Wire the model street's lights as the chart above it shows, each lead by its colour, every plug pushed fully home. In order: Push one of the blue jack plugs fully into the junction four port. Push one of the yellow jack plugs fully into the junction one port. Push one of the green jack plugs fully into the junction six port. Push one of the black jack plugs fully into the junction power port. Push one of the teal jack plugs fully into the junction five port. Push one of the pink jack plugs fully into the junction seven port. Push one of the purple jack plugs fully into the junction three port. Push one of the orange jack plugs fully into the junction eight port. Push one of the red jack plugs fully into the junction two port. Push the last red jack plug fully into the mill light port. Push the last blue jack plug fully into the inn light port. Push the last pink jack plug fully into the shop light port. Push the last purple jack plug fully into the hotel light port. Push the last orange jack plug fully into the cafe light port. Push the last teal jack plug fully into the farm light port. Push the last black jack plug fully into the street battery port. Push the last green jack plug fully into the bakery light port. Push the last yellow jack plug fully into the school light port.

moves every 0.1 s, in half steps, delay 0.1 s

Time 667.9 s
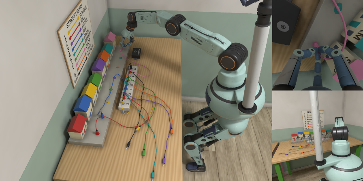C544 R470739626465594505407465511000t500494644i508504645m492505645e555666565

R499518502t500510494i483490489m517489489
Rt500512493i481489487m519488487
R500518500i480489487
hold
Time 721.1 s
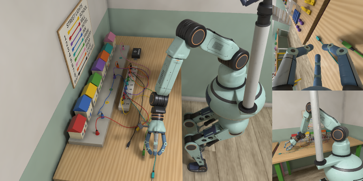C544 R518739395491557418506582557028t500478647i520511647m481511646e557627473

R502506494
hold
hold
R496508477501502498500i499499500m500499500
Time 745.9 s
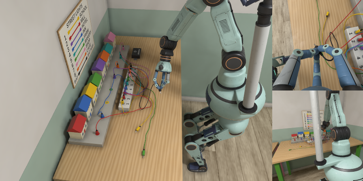C544 R530723493483581444429529564001t500496641i511502645m490502645e584598513

R505492619526466526500t500515490m538486465
R506492622526464526500
R506492622526466526500
R505494625525466528500
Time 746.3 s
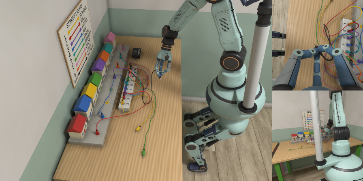C544 R532721519479587454411502545001t500496641i511502645m490502645e588597518

R501494624526466526500i461486465
R497494622526466526500
R490494624526466526500t500514491
R485496621524468525500
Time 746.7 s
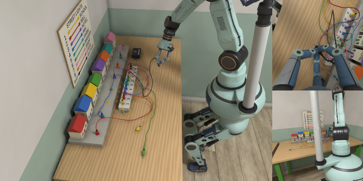C544 R532719546471589464405477519001t500496641i511502645m490502645e589598525

R480496622522470524500
R478496623523470522500
R477496620521472522500t500513491i462487465
R475496619521474522500
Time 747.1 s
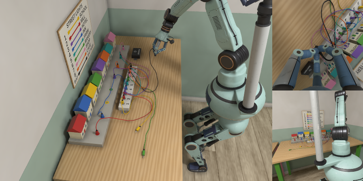C544 R527718573463588470409459492001t500496642i511502645m490502645e586603537

R474496621519474521500
R472496620518476520500
R464498615517480518500
R449498609515482517500t500512492i461487464
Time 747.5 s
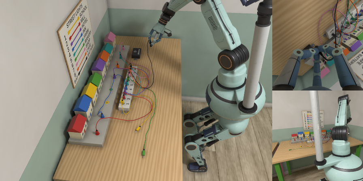C544 R521717599455585474420449470001t500496642i511502645m490502645e583612551

R425500588510488513500
R406508565
R410536541i461488465m539487464
R427562524
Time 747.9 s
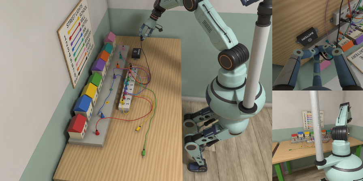C544 R504718616452584474426446461001t500496642i511502645m490502645e577628564

R455566514
R478558506t500511493i461488466m538487465
R486538503
R486522503
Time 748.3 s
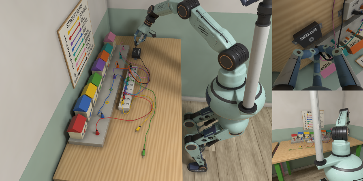C544 R496731619452584475426446461001t500496642i511502645m490502645e571642569

R488512502502500501500
R494506500
R498502499
Rt500510494
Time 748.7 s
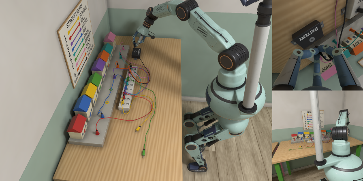C544 R494734619451584475426446460001t500496642i511502645m490502645e569645570

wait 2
R503508497497498497500t500510494i462489467m538488467
R506516496493496495500
R505520498t500509495m537489468
R502518501i462490468
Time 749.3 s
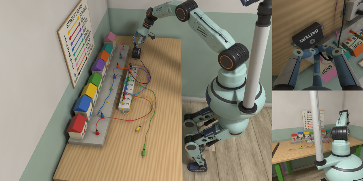C544 R494735619453584473426446461001t500496642i511502645m490502645e569647571

R498514499
R496510500t500508495
R495508502i463490469m537489469
R496506500t500508496
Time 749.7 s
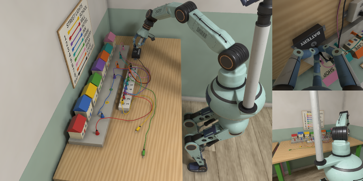C544 R494739619454584472426446461001t500496642i511503645m490502645e569649572

R496504498t500507496m537490469
R498506499
R502508501m536490470
R502510501i463491470
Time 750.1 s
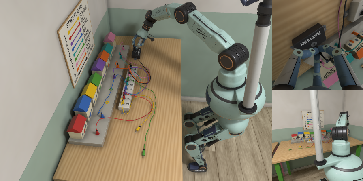C544 R493740619454584472426446461001t500495642i511503645m490503645e568651572

R500512500t500506497
R501512498
R501512498
hold
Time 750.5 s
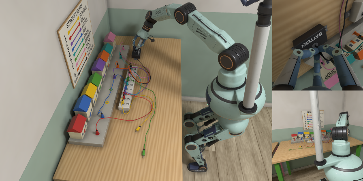C544 R494741619453584472426446461001t500495642i511503645m490503645e568651572

hold
R499504497503500493500t500504498i471489478m529489478
R499502497506500485500t500501499i489497494m511497494
R497500497512500477500t500499500i501501500m499501500
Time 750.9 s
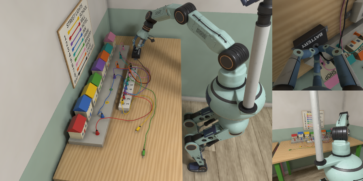C544 R494742619455585473425448460002t500495642i511503645m490503645e568651572

R495500496519500469500t500497500i502502500m498502500
R492500494525500460500t500495500i503503500m496502500
R492498494524500458500
R490498494522502462500
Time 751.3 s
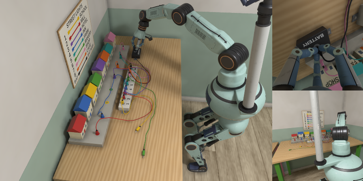C544 R494742619475596485416471455008t500492642i514504645m487504645e563651567

R489496495520502467500i501500500
R493498497515500478500t500496502i501502500m499502500
R496500498508500490500t500495503i501502501m499502501
hold
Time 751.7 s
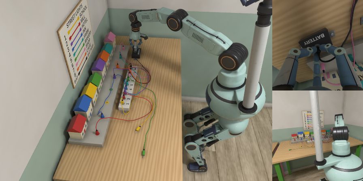C544 R493741618498600499412498453013t500489643i515506645m485506645e556657562

R500500500501500498500t500496502i501502501m499502501
Rt500497501
Rt500497501m500502501
R500496500t500503501i496499501m504499501
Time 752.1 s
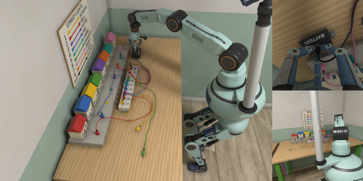C544 R492741618500600500412500453019t500483646i516508646m484508646e556658562

R500482500i496499500
R502470501t500505500i495498500m505497500
R502478501t500505500i495497500m505497500
Rt500501500i499499500m503499499
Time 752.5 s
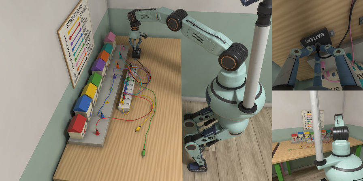C544 R493738618500600500412500453013t500486647i513508647m487507647e556656562

Rt500508496i490494494m511494494
Rt500501499i498499499m502499499
R500502500t500507497i491495495m509495495
R500504500t500511494i484491490m516491490
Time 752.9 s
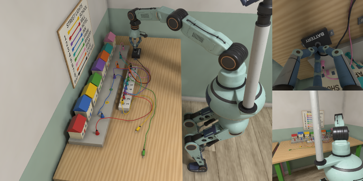C544 R493737618500600500412500453003t500491645i509505645m492504646e556656562

R500510500t500515492i479489486m520489486
R500514500t500513492i481490487m519490487
R500518500t500512493i482491488m518491488
R500520500t500511494i483491489m517491489
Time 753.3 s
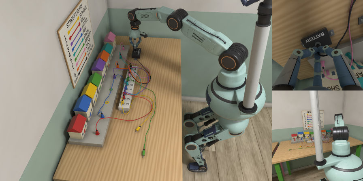C544 R493737618500600500412500453000t500492645i508504645m493504645e556656562

R501522498m516491489
R503524499
R502522501
hold
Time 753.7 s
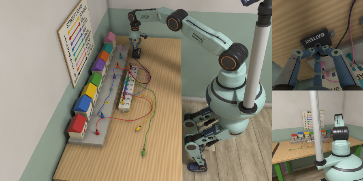C544 R493739618500600500412500453000t500493644i508504645m493504645e556656562

R502518501
R501518503t500512493i482491488m518490488
hold
R500518500
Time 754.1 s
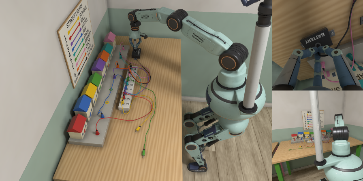C544 R493739618499600500412500453000t500493644i508504645m493504645e556657562

hold
Rt500513493i481490487m519489487
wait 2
R501508498t500510494i484492489m516491489
R501500498t500500499i494498496m505497496
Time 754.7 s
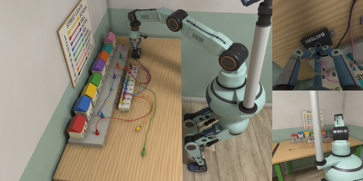C544 R492739618499600500412500453000t500493644i508504645m493504645e556657562

R501498498t500489502i507505501m493504501
R503496499t500486502i511507502m488507502
Rt500487502i512508502m488508502
Rt500494501i507504501m493505501
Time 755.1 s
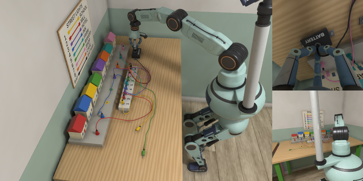C544 R493738618500600500412500453014t500484646i513507645m487507645e556656562

Rm498502500
hold
R500496500
R500480500
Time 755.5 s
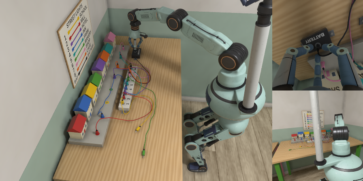C544 R493738618500600500412500453029t500478647i519511646m481512646e556656562

R500460496
R505436478499504497500
R510420454497508497500
R519434423494516493500
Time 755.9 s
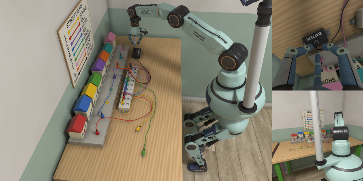C544 R493727615501600499411500455029t500478647i520511646m481512646e557650560

R524456395492522488500
R524478382489528485500
R527488377487532484500
R529492376487532484500
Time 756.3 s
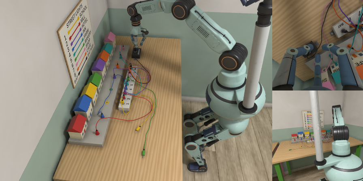C544 R499719592508599493404506472029t500478647i520511646m481512646e560632548

R529492378486534481500
R529492378484536481500
R526494379484538481500
R526494379485540479500
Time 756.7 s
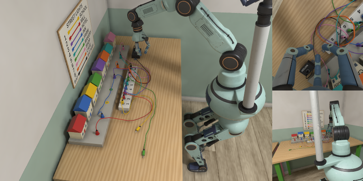C544 R505716565517597480402517496029t500478647i520511646m481512646e562621537

R527494377485542479500
R521498375482542480500
R516502377482542480500
R508506376483544478500
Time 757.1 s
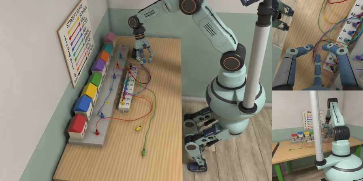C544 R511715537523590464409533524029t500478647i520511646m481512646e564615529

R501508377483544478500
R498512374482544480500
R496514373482544480500
R495514375482542480500
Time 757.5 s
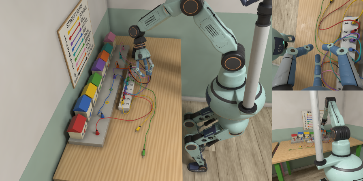C544 R511717510522582447427550547029t500478647i520511646m481512646e564614522

R494514377484542481500
R494514377484542481500
R497514376484542481500
R495514375484540481500
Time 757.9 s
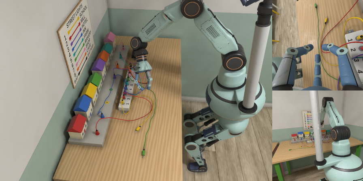C544 R510719482515573433453565560029t500478647i520511646m481512646e563614515

R495514375485540483500
R495514375487538484500
R498514374487536484500
R496516373486534486500
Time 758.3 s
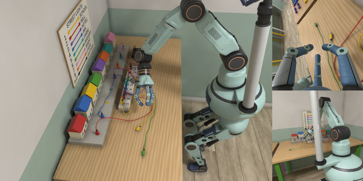C544 R509722454504565424481575563029t500478647i520511646m481512646e561614507

R496522379488532487500
R497544393490528487500
R497562417491524490500
R499566450494516493500
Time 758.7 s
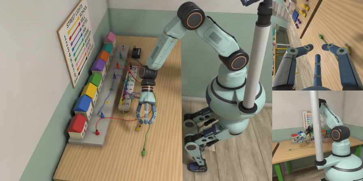C544 R508729429493559419502581559029t500478647i520511646m481512646e558618495

R499558480497508497500
R500540489
R503522488499502502500
R504512491
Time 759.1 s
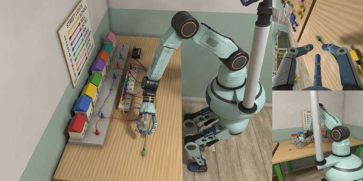C544 R508739424490557419507582557029t500478647i520511646m481512646e552626490

R502508494
hold
hold
hold
R496508477t500501500m500499500
